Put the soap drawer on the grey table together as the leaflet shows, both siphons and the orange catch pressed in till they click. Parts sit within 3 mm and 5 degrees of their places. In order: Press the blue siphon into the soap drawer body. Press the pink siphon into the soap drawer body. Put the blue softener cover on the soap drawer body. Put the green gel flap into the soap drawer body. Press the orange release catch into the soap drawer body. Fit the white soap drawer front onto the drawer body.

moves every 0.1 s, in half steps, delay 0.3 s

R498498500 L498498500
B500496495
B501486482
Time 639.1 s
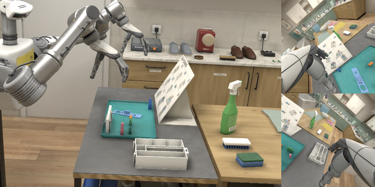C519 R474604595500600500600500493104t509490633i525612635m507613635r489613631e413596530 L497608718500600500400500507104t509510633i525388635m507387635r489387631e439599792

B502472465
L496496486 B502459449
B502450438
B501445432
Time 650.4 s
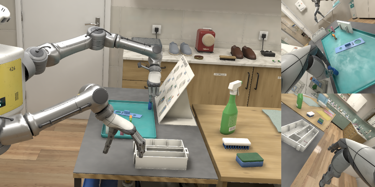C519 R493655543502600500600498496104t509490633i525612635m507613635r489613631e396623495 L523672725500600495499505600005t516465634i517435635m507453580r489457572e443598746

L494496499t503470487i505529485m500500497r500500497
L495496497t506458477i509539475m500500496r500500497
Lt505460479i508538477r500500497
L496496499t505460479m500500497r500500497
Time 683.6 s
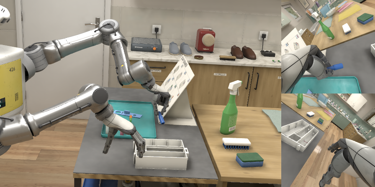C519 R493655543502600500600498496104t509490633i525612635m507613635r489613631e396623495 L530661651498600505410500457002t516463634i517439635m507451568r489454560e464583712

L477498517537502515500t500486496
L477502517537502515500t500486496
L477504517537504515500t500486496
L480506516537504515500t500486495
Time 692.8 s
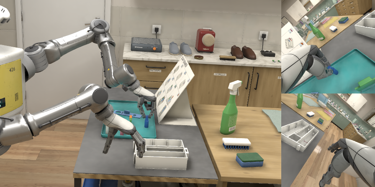C519 R493655543502600500600498496104t509490633i525612635m507613635r489613631e396623495 L517672666505600500400505499000t517462634i517438635m507453579r489457570e448587738

L505420479500514500500t503471487i506530485m500500497r500500497
L513420454500524500500t502479492i504523490m500500497r500499497
L523432430502530500500t501483494i503519493m500500497r500499497e526474461
L530454411502534500500t501482494m500500497r500499497e540474444
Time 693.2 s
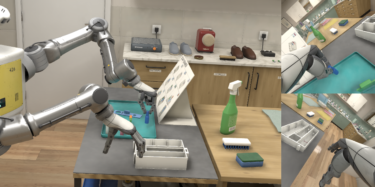C519 R493655543502600500600498496104t509490633i525612635m507613635r489613631e396623495 L517664665505600499400505502000t517460633i518437635m507453575r489457566e446585739

L532470403500534498500t502479492i504521491m500500497r500499497e547480435
L532484401499534498500t503475490i505525489m500500497e548490429
L533492399498534500500t503470487i505528486m500499498r500499499e549494423
L533496399498534500500t504466484i507532483m500499498r500498499
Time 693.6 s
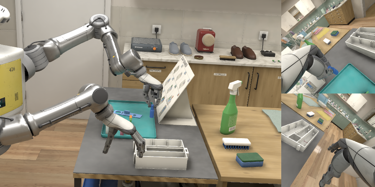C519 R493655543502600500600498496104t509490633i525612635m507613635r489613631e396623495 L523653650504600499403504523000t516462634i517438635m507453571r489455562e450580733

L533496397499534498500t504463481i507535480
L533498399499534498500t505460478i508538477
L533500399499534498500t505460478
L533500399499534498500t505461478
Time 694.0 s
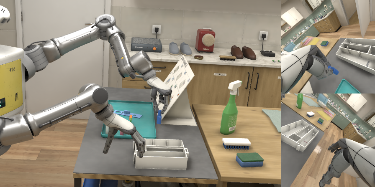C519 R493655543502600500600498496104t509490633i525612635m507613635r489613631e396623495 L530651629504600498411504546000t517461634i517438635m507452568r489453560e459578719

L533502399499534498500t505461479
L532508403500534500500t505461479i509539476
L530514411500534500500t505462479
L523522430499530498500t505461479e526546420
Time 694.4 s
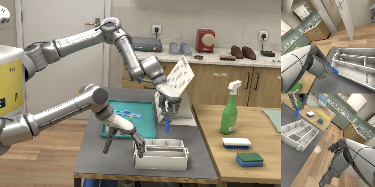C519 R493655543502600500600498496104t509490633i525612635m507613635r489613631e396623495 L537651608503600497425505567000t517460633i517438635m507452568r489453560e467579701

L516526452499524498500t505461479e519544441
L508524477499516498500t505461479
L502520492t505461479
L498510500498502500500t504464481i508537478m499499500
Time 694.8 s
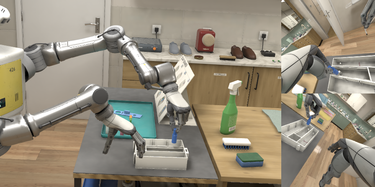C519 R493656543502600500600498496104t509490633i525612635m507613635r489613631e396623495 L544655591502600496443505582000t517460633i517438635m507452568r489453560e473585683

Lt503471487i506530485m499499499r500500499
Lt501479492i504523490m500499498
Lt501483494i504519493m500500499
Lt501482493i502519492
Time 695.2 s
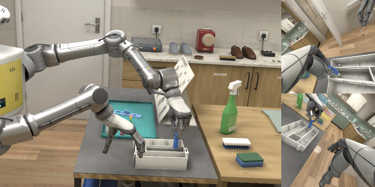C519 R492655543502600500600498496104t509490633i525612635m507613635r489613631e396623495 L544659589502600495447505585000t517461633i517438635m507451568r489453560e475589679

Lt501482493m500500501r500500501
Lt502482493
Lt502481493i502518492
L496500499500500498500t502481493
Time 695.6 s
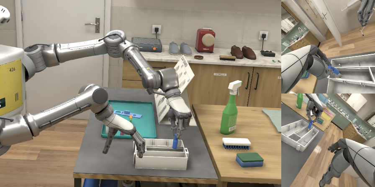C519 R493655543502600500600498496104t509490633i525612635m507613635r489613631e396623495 L544659589502600495447505585001t517462634i520438635m507451566r489453559e475590680

L498508500501500496500t502481493
L498516501501500494500t502481493
L498518501t502481493
L498514501t502481493
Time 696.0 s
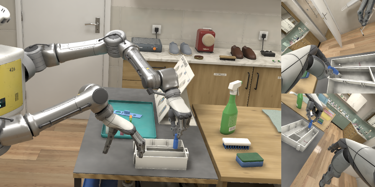C519 R493655543502600500600498496104t509490633i525612635m507613635r489613631e396623495 L544659589503600495447506585002t517462634i518438635m507451567r489453560e475589680

L496512501t502481493
L496508501t502481493
L498506500t502481493
L498506500t502481493
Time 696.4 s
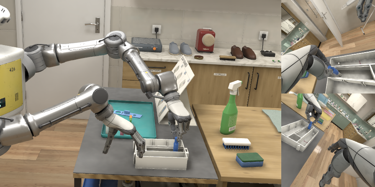C519 R493655543502600500600498496104t509490633i525612635m507613635r489613631e396623495 L545663589505600496447506585002t517462634i518438635m507451567r489453560e475591679

Lt502481493
Lt502481493
Lt502481493
Lt502481493
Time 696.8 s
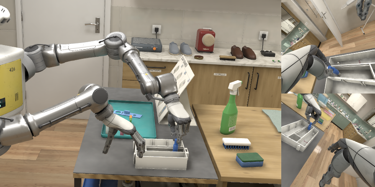C519 R492655543502600500600498496104t509490633i525612635m507613635r489613631e396623495 L545664589505600496447506585001t517462634i518438635m507451567r489453560e475592679

L496500501t502481493
L496508501t502481493
L496518501500500498500t503481493
L494526501501500496500t503481493
L494528501501500496500t503481493
L494524499501500496500e503512486
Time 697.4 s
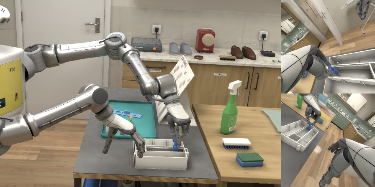C519 R492655543502600500600498496104t509490633i525612635m507613635r489613631e396623495 L545666589505600496447506585001t517462634i518438635m507451567r489453560e475592679

L496520499e501510488
L496516499e503512486
L496518501t503479492i503520491
L496522501t503475490i504524489
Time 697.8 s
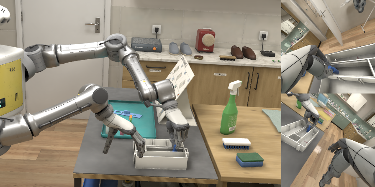C519 R493655543502600500600498496104t509490633i525612635m507613635r489613631e396623495 L544671589508600497447507585001t517462634i518438635m507451567r489453560e476594679

L498526501t504471488i506528487
Lt504467485i506532484
L498522501t504464482i507535481
L498512501t505460478i508538477
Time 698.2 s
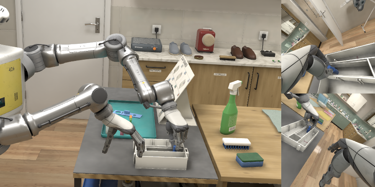C519 R492655543502600500600498496104t509490633i525612635m507613635r489613631e396623495 L544672589508600496447508585001t517461633i517438634m507451567r489453560e476594678

L498502501t505460478
L498496501t505461479
L496490501t505461479
Lt505461479
L496490499t504463481i507536480
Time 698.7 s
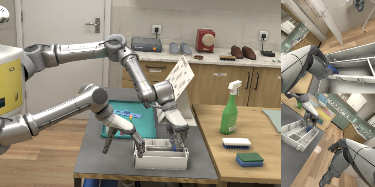C519 R492656543502600500600498496104t509490633i525612635m507613635r489613631e396623495 L544672589508600497447507585000t517460633i518438635m507451567r489453560e476594678

Lt505462480i508537479
Lt505461478i508538477
L496496501t505461479
Lt505461479
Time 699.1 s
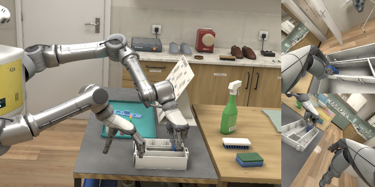C519 R493655543502600500600498496104t509490633i525612635m507613635r489613631e396623495 L544672589508600497447507585000t517461633i518438635m507451567r489453560e476594679

Lt503469486i506530485
L496500501t501489496i502511496
L496502501t500501500i500499500
hold
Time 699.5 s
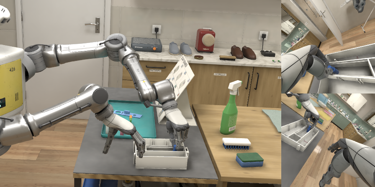C519 R493655543502600500600498496104t509490633i525612635m507613635r489613631e396623495 L544671589508600497447507585000t517461633i517438635m507451567r489453560e476594679

hold
Lt500500499i500500499
Lt500502499i500498499
hold
L496484501t499506500i499494500m500500502r500501503
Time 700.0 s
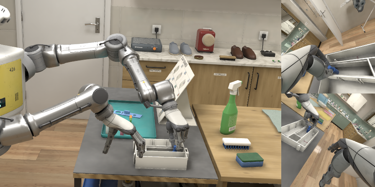C519 R493655543502600500600498496104t509490633i525612635m507613635r489613631e396623495 L544672589508600497447507585004t516463634i517435635m507451567r489453560e476594679

L493470502500502500500t499508501i499492501m500503505r500503506
L482450514500508500500m500502509r500503507
L464438530500514500500m500501505r500502507e488466540
L444446552500518502500m500500502r500501505
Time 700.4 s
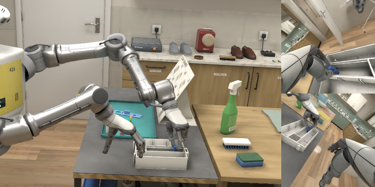C519 R493655543502600500600498496104t509490633i525612635m507613635r489613631e396623495 L544670589508600497447507585010t516467633i517431634m507451568r489454562e476593679

L428464567500520502500m500500502
L420484575501520504500r500500502
L418492575501520504500e473490586
L416498574501520504500m500500502e470492581
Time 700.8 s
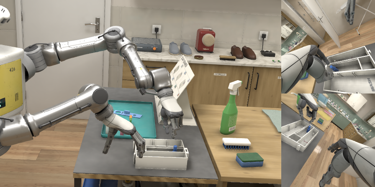C519 R492655543502600500600498496104t509490633i525612635m507613635r489613631e396623495 L536660596507600496456507590017t515472634i516426635m507453574r489457570e473587688

L416498574501520504500m500500502e466496580
L416498574501520504500m500500502e464502580
L416500574501520504500m499500502e461502575
L418502577501520504500m499499502e458504572
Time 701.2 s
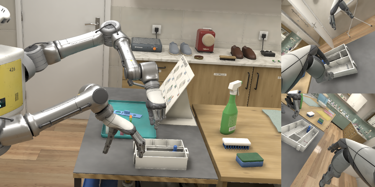C519 R493655543502600500600498496104t509490633i525612635m507613635r489613631e396623495 L520658611506600495469507595017t515473634i516426635m507454577r489457571e466583708

L418504575501522504500e457506568
L421508571501522504500
L427516565503520505500
L443524550503518505500
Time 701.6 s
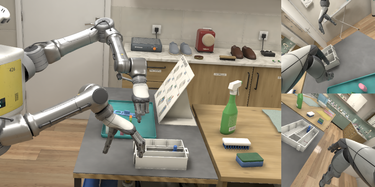C519 R493655543502600500600498496104t509490633i525612635m507613635r489613631e396623495 L503658627504600494483506598017t515473634i516426635m506453579r489457571e457583725

L459530533501514504500
L478524515501508504500
L490516506501504502500
L496506501
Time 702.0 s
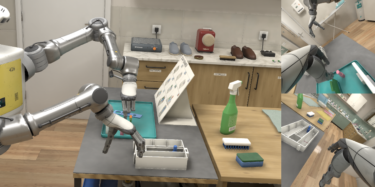C519 R492655543502600500600498496104t509490633i525612635m507613635r489613631e396623495 L490662639502600494496506600017t515473634i516426635m506453580r489457571e448584737

hold
hold
hold
hold
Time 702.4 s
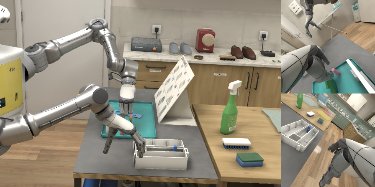C519 R493655543502600500600498496104t509490633i525612635m507613635r489613631e396623495 L489665640500600495499505600017t515473634i516426635m506453580r489457571e448586738

L497508497t500498500i500502500
L497518495t501496500i500504500
L497526495
L497526497i500504500
L496522499t501497500i500504500
L496514499i500504500
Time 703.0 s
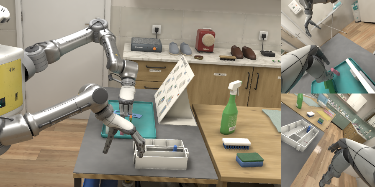C519 R493655543502600500600498496104t509490633i525612635m507613635r489613631e396623495 L488667640500600495499505600015t515471634i517427635m506453580r489457571e448587738

Li500504500
Lt500497500i500504500
Li500505500
Lt500497501i500505500
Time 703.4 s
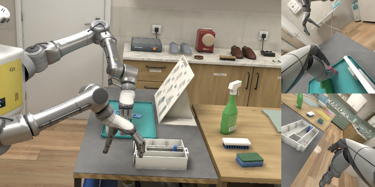C519 R493655543502600500600498496104t509490633i525612635m507613635r489613631e396623495 L488672640500600495499505600009t516467634i517432635m506453580r489457571e450588737

Lt500497501i500505500
L498496500t499500500i500501500
L498486500t501484494i503516493m500500498r500500498
L499470498t503468485i506531484m500500496r500500497e499486496
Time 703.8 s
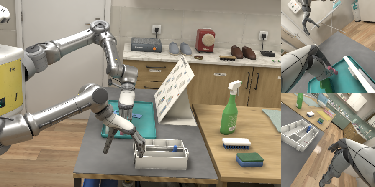C519 R493655543502600500600498496104t509490633i525612635m507613635r489613631e396623495 L488672640500600495499505600004t516465634i517437636m506453580r489457571e450588737

L502442492t506458478i509539476r500500497
L511422482t505460479m500500497r500500497
L530420462t505460478i508539476m500500497r500500497
L549434442t505460478m500500497r500500497
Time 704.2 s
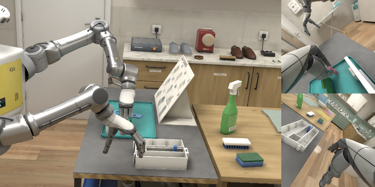C519 R493655543502600500600498496104t509490633i525612635m507613635r489613631e396623495 L489670640500600495499505600001t516463634i518439635m506452578r489456569e449587737

L561454426t505460479m500500497r500499497e553488426
L566472421500498500500t505461479m500500497r500499497
L567484419t505461479m500500497r500499497
L567492419t505461479m500500497r500499497
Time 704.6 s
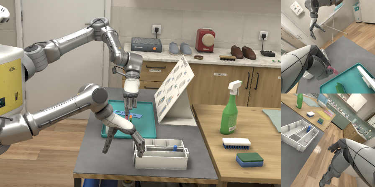C519 R492655543502600500600498496104t509490633i525612635m507613635r489613631e396623495 L495655633500600495499505600000t517462633i518439635m506452574r489456566e452583732

L569496420t505461479m500500497e552516404
L569500420t505461479m500500497r500499498e547518398
L569500418t505461479m500499498r500499499e542524395
L569500420t505461479e539532392
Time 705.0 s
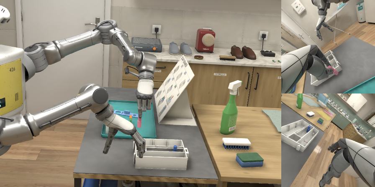C519 R493655543502600500600498496104t509490633i525612635m507613635r489613631e396623495 L509651616499600495498505600000t517462633i518439635m506452571r489455562e463584715

L571500420500498498500t505461479r500499500e532536386
L571502420t505461479e526542377
L568508422t505461479e518546366
L565514425499498496500t505461479e510548358
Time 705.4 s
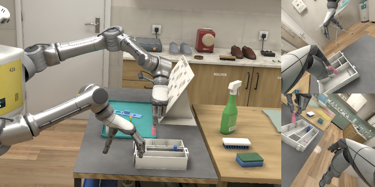C519 R493655543502600500600498496104t509490633i525612635m507613635r489613631e396623495 L524651600499600495498505600000t517462633i518439635m507451568r489454560e472588695

L554522439t505461479
L538526456t505461479
L520528478t505461479
L508524494t505461479
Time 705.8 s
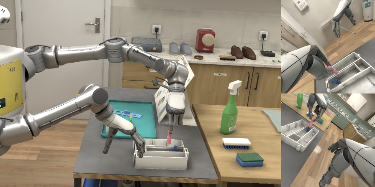C519 R493655543502600500600498496104t509490633i525612635m507613635r489613631e396623495 L539653584499600495497505600000t517462633i518439635m507451568r489453560e476596669

Lt505461479
Lt505461479
L495498503t505461479
Lt505461479
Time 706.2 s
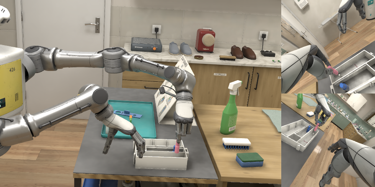C519 R492655543502600500600498496104t509490633i525612635m507613635r489613631e396623495 L545658577500600495497505600000t517462633i518439635m507451568r489453560e475603654

Lt505461479
Lt505461479
Lt505461479
Lt505461479
Lt505461479
L493498502t505461479
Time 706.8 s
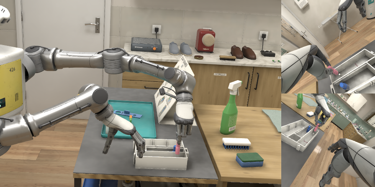C519 R492655543502600500600498496104t509490633i525612635m507613635r489613631e396623495 L545659577500600495497505600000t517462633i518439635m507451568r489453560e475603654

L493504504t505461479
L491516504496500499500t505461479
L491524504494500499500t505461479
L493526504t505461479
L495520503t505461479
L496512501t505461479
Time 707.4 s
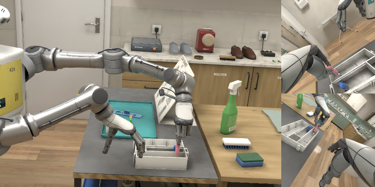C519 R492655543502600500600498496104t509490633i525612635m507613635r489613631e396623495 L545660577501600494497506600000t517462633i518439635m507451568r489453560e475604656

L494508501t505461479
L495506503t505461479
L495504503t505461479
Lt505461479
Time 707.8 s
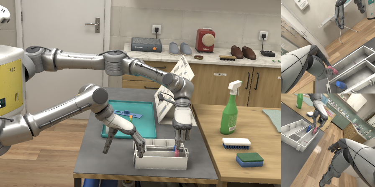C519 R493655543502600500600498496104t509490633i525612635m507613635r489613631e396623495 L545665577501600492497508600000t517462633i518439635m507451568r489453560e476607658

Lt505461479
Lt505461479
Lt505461479
Lt505461479
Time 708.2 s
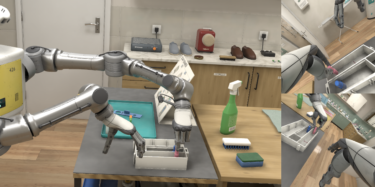C519 R493655543502600500600498496104t509490633i525612635m507613635r489613631e396623495 L545666577501600492497508600000t517462633i518439635m507451568r489453560e476607658

Lt505461479
L493496504t505461479
Lt505461479
Lt505461479
Lt505461479
Lt505461479
L495500503t505461479
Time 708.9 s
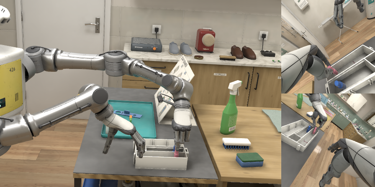C519 R492655543502600500600498496104t509490633i525612635m507613635r489613631e396623495 L544666577501600492497508600000t517462633i518439635m507451568r489453560e476607659

L496510501501500502500t505461479
L496522501t505461479
L494528501501500502500t505461479
L494526501502500500500t505461479
L493520502502500500500t505461479e496514472
L495516503t505461479
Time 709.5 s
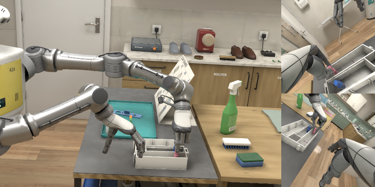C519 R492655543502600500600498496104t509490633i525612635m507613635r489613631e396623495 L544669577500600493497507600000t517462633i518439635m507451568r489453560e476609657

L495520503t505461479
L495524503t505461479
Lt505462480
L495520503t505461479
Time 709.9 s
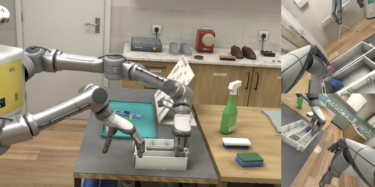C519 R492655543502600500600498496104t509490633i525612635m507613635r489613631e396623495 L544672577499600493497507600000t517461633i518439635m507451568r489453560e476610655

L495512503t505462479
L495502503t505462479
L495494503t505462479
L493490502t505461479
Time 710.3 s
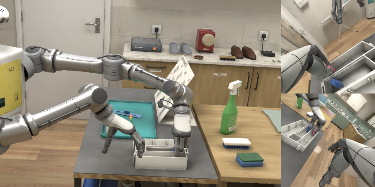C519 R492655543502600500600498496104t509490633i525612635m507613635r489613631e396623495 L544672577499600493497507600000t517461633i518438635m507451568r489453560e475611654

L493488502t505461479
Lt505461479
L493492502t505461479
Lt505461479
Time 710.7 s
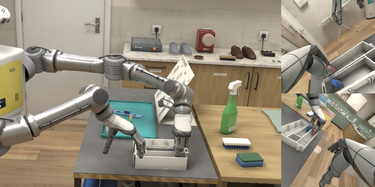C519 R493656543502600500600498496104t509490633i525612635m507613635r489613631e396623495 L544672577499600494497506600000t517461633i518438635m507451568r489453560e476610655

Lt505461479
Lt505461479
Lt503470487i506532484
L493498502t501489497i502512496
L493502502t500500499i500499500
Lt500500499
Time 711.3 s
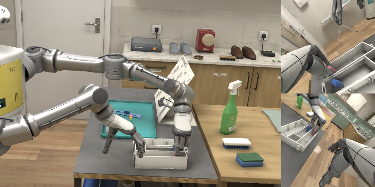C519 R493655543502600500600498496104t509490633i525612635m507613635r489613631e396623495 L544671577499600494497506600000t517461633i518438635m507451568r489453560e476610655

hold
Lt500499500i500499500
Lt500502500i500498500
Lt499504500i499495499m500501503r500501503
